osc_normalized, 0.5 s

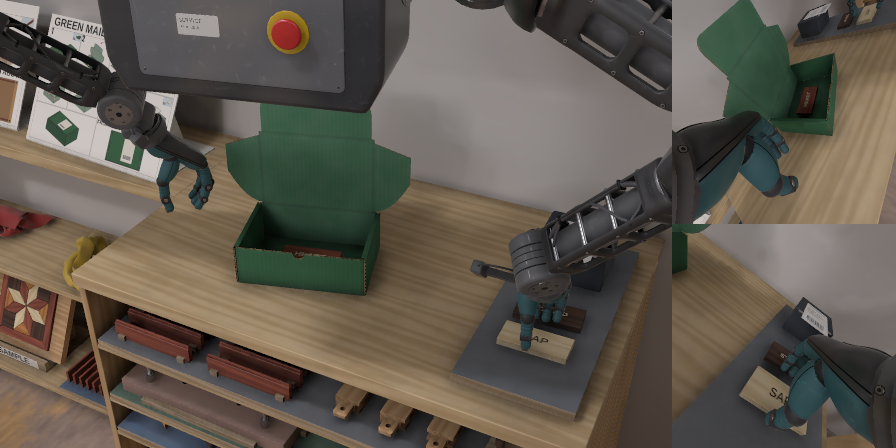R 153 -353 48, 0 0 -100, 98 -18 0, 63, tips 15 8 124, 21 86 126, 4 86 125, -13 87 122. L 237 269 133, -11 11 -99, -71 69 16, 36, tips 15 -21 124, 21 -72 125, 4 -72 125, -12 -74 122. Base. Camera -904 -357 897, 81 24 -54, 28 -96 -2

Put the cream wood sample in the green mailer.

[0.002, 0.000, -0.103, -0.005, 0.000, 0.011, -0.20, 0.000, 0.031, 0.000, 0.000, -0.033, 0.000, 0.000, -0.037, -0.001, 0.000, -0.041, 0.000, 0.000, 0.000, 0.000, 0.000, 0.000, 0.000, 0.24, 0.000, 0.000, 0.000, 0.000, 0.000, 0.000, 0.000, 0.000, 0.000, 0.000, 0.000, 0.000, 0.000, 0.000, 0.000]
